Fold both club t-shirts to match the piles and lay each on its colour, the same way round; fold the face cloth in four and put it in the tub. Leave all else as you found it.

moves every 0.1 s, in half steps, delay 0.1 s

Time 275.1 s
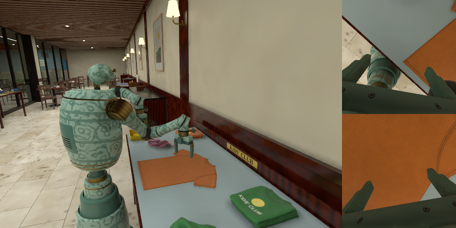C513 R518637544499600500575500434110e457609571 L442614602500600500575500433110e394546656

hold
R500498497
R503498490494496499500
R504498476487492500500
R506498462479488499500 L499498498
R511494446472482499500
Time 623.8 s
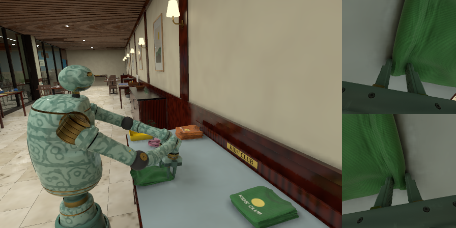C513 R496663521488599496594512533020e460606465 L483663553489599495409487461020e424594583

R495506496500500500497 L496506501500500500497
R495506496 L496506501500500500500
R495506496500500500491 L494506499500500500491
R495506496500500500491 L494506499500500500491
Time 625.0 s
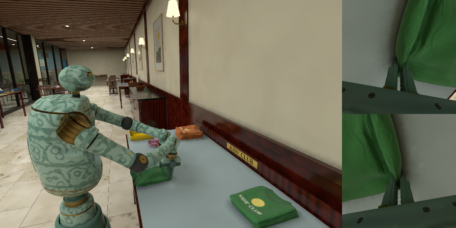C513 R494663520489599497594512533007e460607462 L481662552489599495409488461007e422594586

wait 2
R498492497497498500500 L497492500502500499500
R495478496499494498500 L494478499502502499500
R495464496499494498500 L494464499502504496500
R492456496500494497500 L493454498
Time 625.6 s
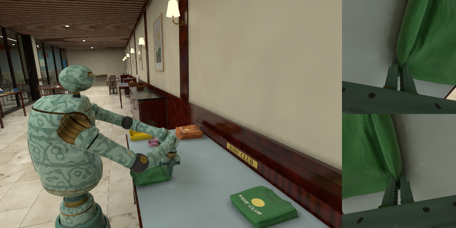C513 R493660520489599496593511535007e460607461 L480659552489599496408489461006e422594587

R489448496501496494500 L489448496502502496500
R487446493501498494500 L488444494502500496500
R482440493502500496500 L482440493502500493500
R478436491502500496500 L478436491502500493500
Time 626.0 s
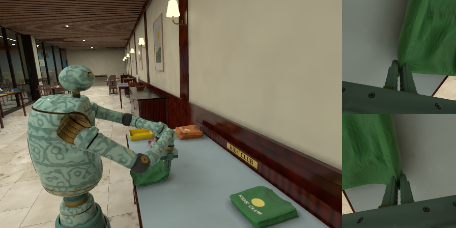C513 R491649519493600497592508537007e462606457 L478648551493600497408493462006e422589593

R474432490502500493500 L476434488504500495500
R474430490502500493500 L475432487504500495500
R470430488502500493500e537446466 L472430486502500493500
R467430487504500495500 L469430486501500494500
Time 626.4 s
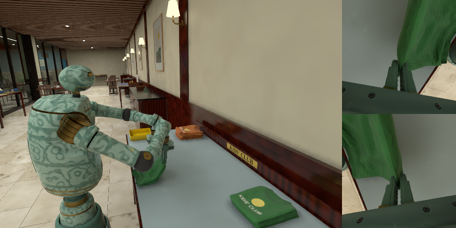C513 R486635517499600499593502537007e467600451 L473634549499600500407499462006e421582599

R466430486502500496500 L470428488502502493500
R470430488501502494500 L473430488502502493500
R481432492504502492500 L481432492504500492500
R490434497505500491500 L492434496504500492500
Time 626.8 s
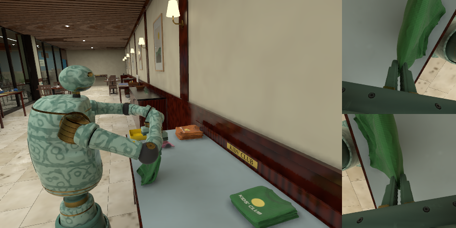C513 R480621514504600501593496537007e474588445 L467620547505600502407505463006e420572603

R497438500504500489500e513456497 L500438497504500489500
R504440502504502489500e510460500 L503442500506502488500
R507446502504502489500e508464501 L505446504506502488500
R507452502504500489500 L508450504504500489500
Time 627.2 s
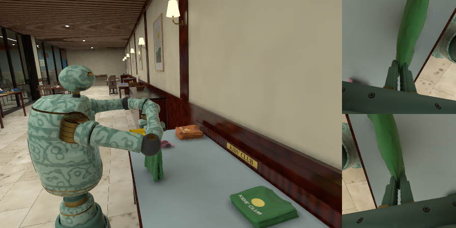C513 R480608514512599504593487536007e477578444 L467607547513599506408514464006e421562605

R508458504504500489500 L511458504504500492500
R509464505504500492500 L511466504504500492500
R505480504 L507480502
hold
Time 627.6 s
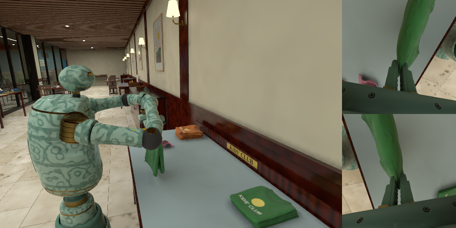C513 R482600515519598507592480535007e479572444 L469599548519598508409521464006e421556605

R500498500
hold
hold
hold
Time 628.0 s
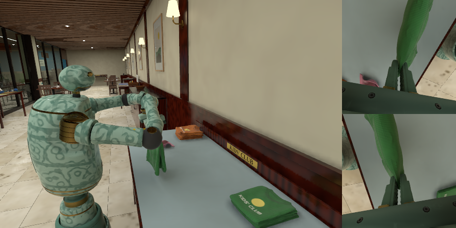C513 R482600515518598507592480535007e479571444 L469599548519598508409521464006e421555605

hold
hold
hold
hold
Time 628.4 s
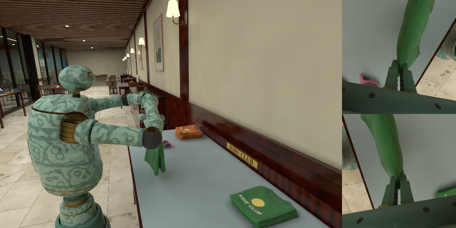C513 R482600515518598507592480535007e479571444 L469599548519598508409521464006e421555605

hold
B501498500
B502493500
B505484499
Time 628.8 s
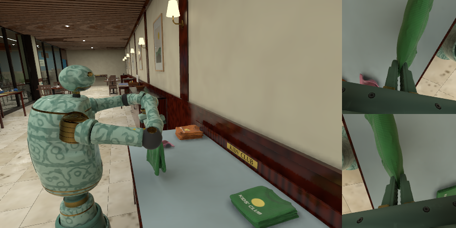C513 R482599515518598507591480535007e479571444 L470599548519598508409521464006e421555604

R500500497502500499500 B508475499
B511467499
R502500496 B513460499
B516453498
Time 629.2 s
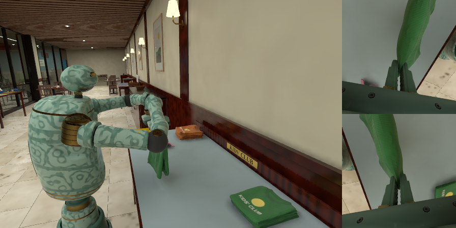C513 R490600505519598507592480535007e485571436 L477599538519598508409521464006e427555596

L500498497 B518447498
B519442498
B520438498
B521435498
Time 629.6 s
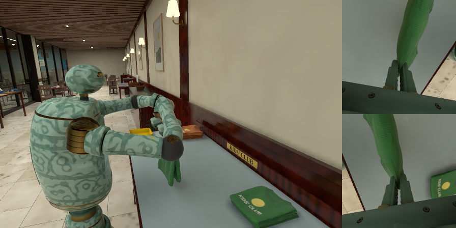C513 R505600486519598507592480534007e499571417 L493599518519598508409521465006e442555578

B523432498
B523432497
B522432497
B522432497
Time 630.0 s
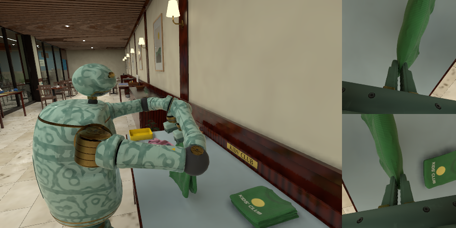C513 R524600461519598507592480534007e517571393 L512599494519598508408521466006e462555555

B521435498
B521439498
B519443498
B517448498
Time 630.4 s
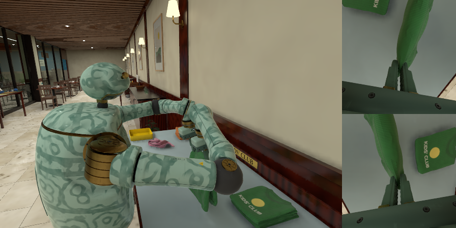C513 R541600438519598507592480533007e534571369 L530599471519598508408521466006e480555531

B515454498
B513462499
B510469499
B507477499
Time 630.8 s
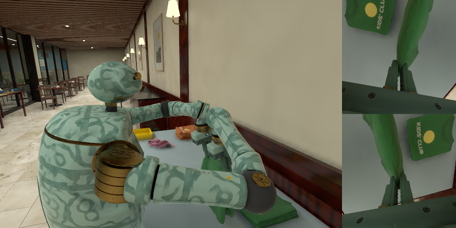C513 R553600422519598507592480533007e547571352 L542599454519598508408521467006e493555514

B505486499
hold
hold
hold
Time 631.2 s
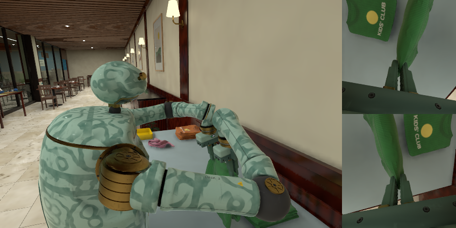C513 R557600417519598507592480532007e551571346 L545599450519598508408521467006e498555508

hold
hold
hold
hold
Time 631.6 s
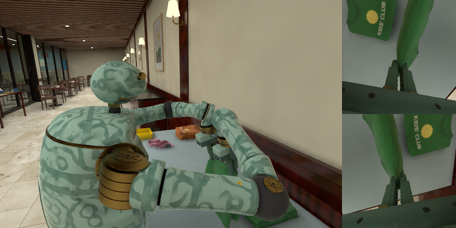C513 R556600418519598507592480532007e551571346 L545599450519598508408521467006e498555509

hold
hold
hold
hold
hold
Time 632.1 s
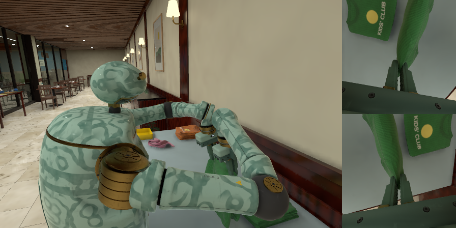C513 R556600418519598507592480532007e551571346 L545599450519598508408521467006e498555509

hold
R500498500 L500498500
R512496506502500496500 L511496504502500496500
R526492510503500490500 L525492509503500490500
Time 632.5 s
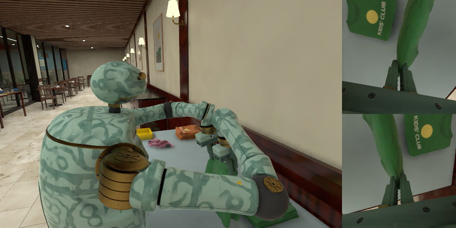C513 R556600418519598507592480532007e551571346 L545599451519598508408521467006e498555509

R538490513505500486500e501496504 L535490513505500486500
R545488516505500484500 L541488517506500485500
R552486518507500482500 L547486519507500482500
R554486521508498481500 L551486521507500480500
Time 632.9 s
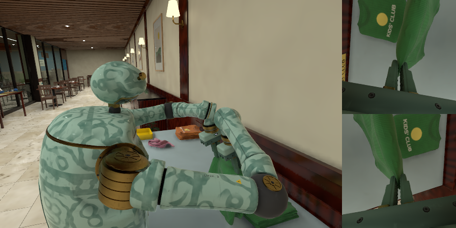C513 R564598421527596509590471532007e551571348 L552597453527596510410529467006e498556508

R558486523509498478500 L558486523507500480500
R564486524507500477500 L561486524509500478500
R569486527509500475500e489538529 L565488526509500475500
R575488528509500473500e488540530 L570488529510500474500
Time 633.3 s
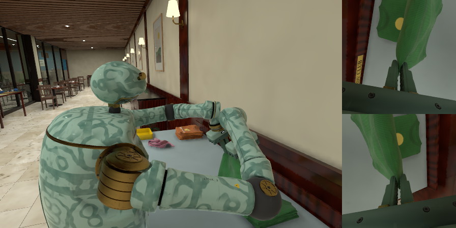C513 R576595425540590515585457531007e550576352 L564594458540590515415543469006e499559507

R575490528509500473500e487534525 L573490529509500473500
R578490529511498471500e487532525 L576490527511500471500
R578490529512498470500 L578492529511500471500
R578492529511500469500 L578492529511502471500
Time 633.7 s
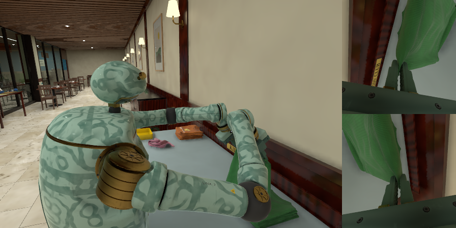C513 R593593432556581520576441528007e547583358 L580592464556580521425560472006e501563505

R578492529510500470500 L576492530510502470500
R576494527511500471500 L575494528511500469500
R572494525511500471500 L572496528511500471500
R570496525511500471500 L568498523510502474500
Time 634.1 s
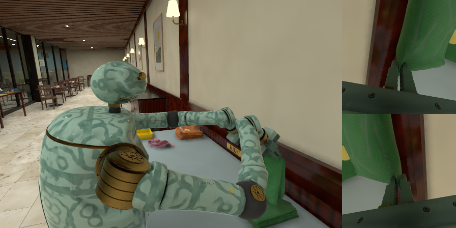C513 R609592438570566525562425523007e547584361 L596591470570566526438575477006e502567501

R564498524509500475500 L564498524509502475500
R558500523509498478500 L558500523509500478500
R551502521508498481500 L551504521507500480500
R546504517507500482500 L547506515507502482500
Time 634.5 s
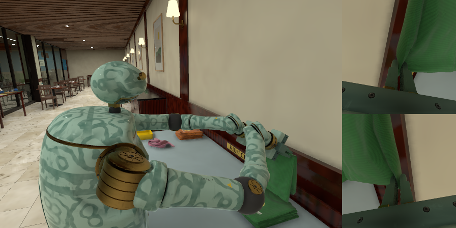C513 R623593443580552529549414518007e547582364 L610592475580552530451585482006e504569497

R539504515506500485500 L541506514506502485500
R533504513506500488500 L533502513505500486500
R518502507504500492500 L518500507
R506498501
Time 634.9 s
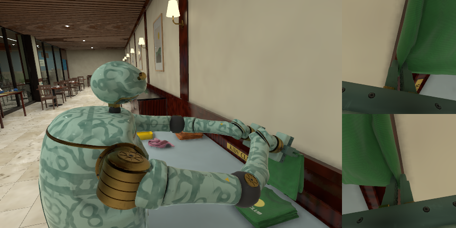C513 R632594446585542531540409515007e546581369 L619593478585542531460591486006e506571492

hold
hold
hold
hold
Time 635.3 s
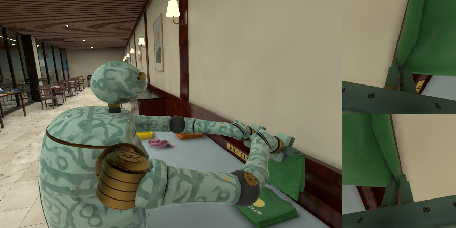C513 R633594446586541531538409514007e546581369 L620593478586541532461591486006e507571491

hold
hold
hold
hold
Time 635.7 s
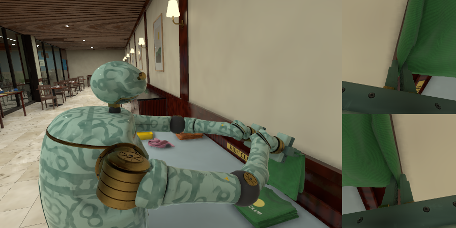C513 R633594446586541531538409514007e546581369 L620593478586541532461591486006e507571491

hold
hold
hold
hold
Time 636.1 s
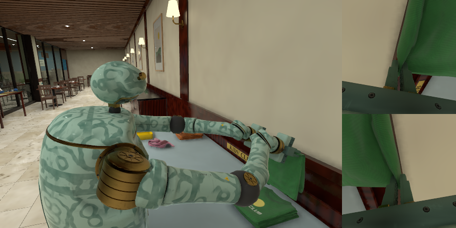C513 R633594446586541531538409514007e546581369 L620593478586541532461591486006e507571491

hold
hold
hold
hold
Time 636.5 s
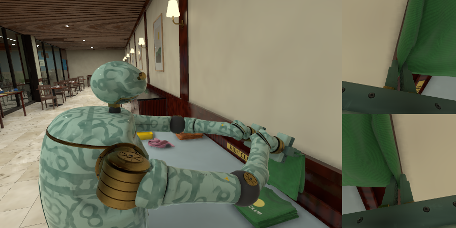C513 R633594446586541531538409514007e546581369 L620593478586541532461591486006e507571491

hold
hold
hold
hold
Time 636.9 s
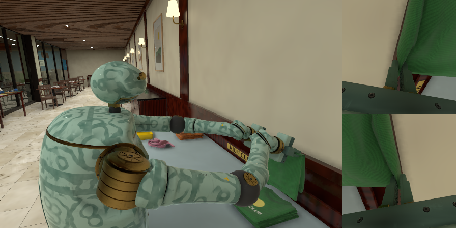C513 R633594446586541531538409514007e546581369 L620593478586541532461591486006e507571491

hold
hold
hold
hold
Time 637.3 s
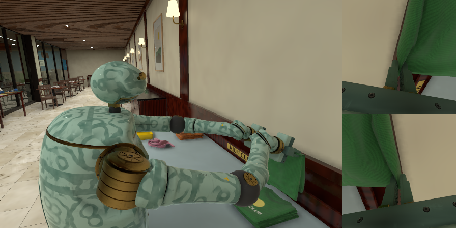C513 R633594446586541531538409514007e546581369 L620593478586541532461591486006e507571491

hold
hold
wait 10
R508506504 L507506502
R515514506 L515514506
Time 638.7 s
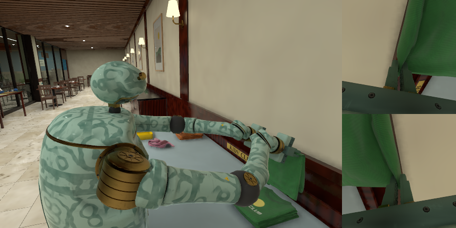C513 R633594446586541531538409514007e546581369 L620593479586541532461591486006e507571491

R516520508 L518522507
R512524503 L512522506
R504528502500500503500 L503526500498500501500
R496532498499500506500 L496532498498500504500
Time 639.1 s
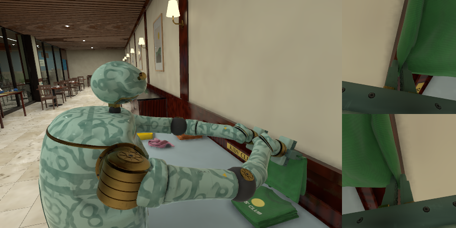C513 R636599448586541531538409514007e545580373 L624598480585541532461591486006e508572487

R486534495496500508500 L486536495498500507500
R481536492496500511500 L480536493497500510500
R471532489495500514500 L470530490494500512500
R462530487495500514500 L462528487494500515500
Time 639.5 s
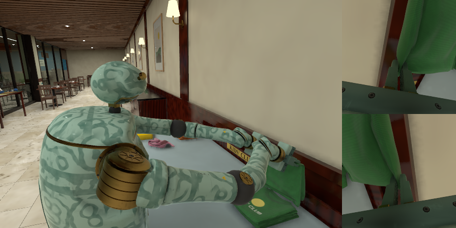C513 R634607447582548530545412516007e544582373 L621606479583547531456588484006e507575487

R458528485495500514500 L459528483494500515500
R458532485495500514500 L459532486495500514500e490508523
R461532485495500514500e500516477 L461534485495500514500
R459536483494500515500 L459536486495500514500
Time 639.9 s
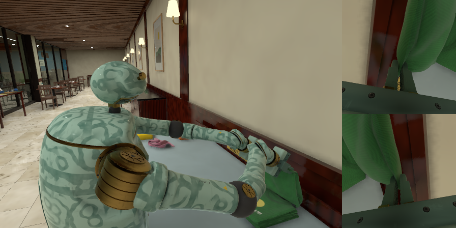C513 R625613444577557529553418519007e544588367 L612612476577556528447583481006e505577492

R458536485494500515500 L458538485494500515500
R458538485495500514500 L458538485494500515500
R459538486495500514500 L459538483495500514500
R461540485495500514500 L461540485495500514500
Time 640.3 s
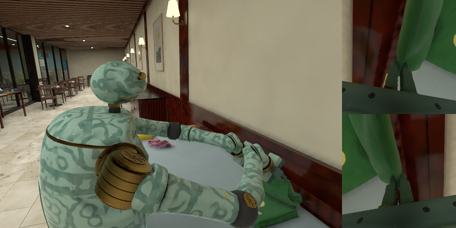C513 R616621440571565526561424522007e543592363 L604620473571565526439576477006e502580495

R462540487495500514500 L461540485495500514500
R462540487495500514500 L462540487495500514500
R462540487494500512500 L463538488494500512500
R465538487494500512500 L463540488494500512500
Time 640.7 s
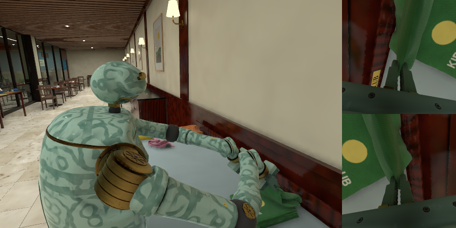C513 R608630437564573524568431525007e541597360 L596629470565572523432569475006e500584497

R465536487494500512500 L465536487497500512500
R467534487497500512500 L466534486497500512500
R467534487497500512500 L467532487496500511500
R469530489496500511500 L469530489496500511500
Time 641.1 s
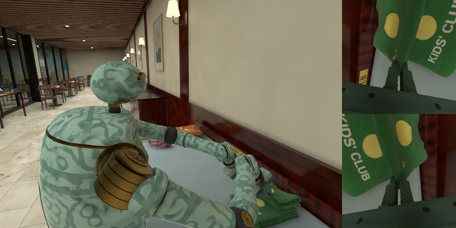C513 R601638435558579522574438527007e539601357 L589637467559578521427562473006e498588498

R470526490495500509500 L470528490496500511500
R473524491496500508500 L473524491496500511500e497504502
R474524490497500510500 L474522490497498510500e497502502
R475522491497500510500 L475520491498498507500
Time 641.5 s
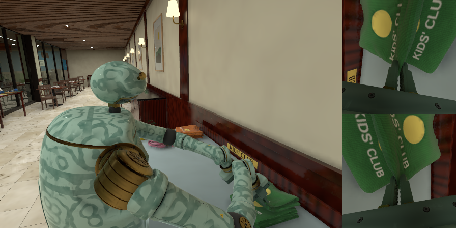C513 R595644433553583520578444529007e538603356 L583643465553583519422556472006e496590499

R480518493498500507500 L478518491498500507500
R482514493496500505500 L482516493498500507500
R489508496498500504500 L489510496
R496502498
